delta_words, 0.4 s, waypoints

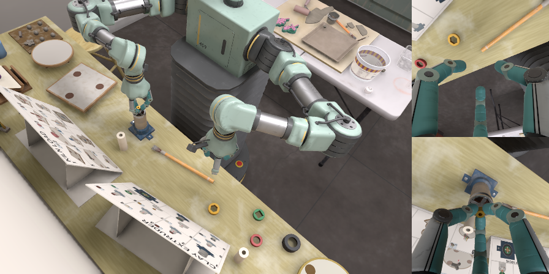R -159 844 679, 0 100 0, 72 0 -69, 9, tips 0 -13 146, 11 6 147, -11 6 146. L 113 794 450, 0 100 0, -79 0 62, 52, tips 0 34 147, 29 -17 147, -30 -17 147. Base. Camera 989, 8 83 56, 99 -10 0

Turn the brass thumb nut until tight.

R down 1 cw 16 open 2t500498500i502501500m498501500 L right 0 close 1t500499500i500500500m500500500 B500500500
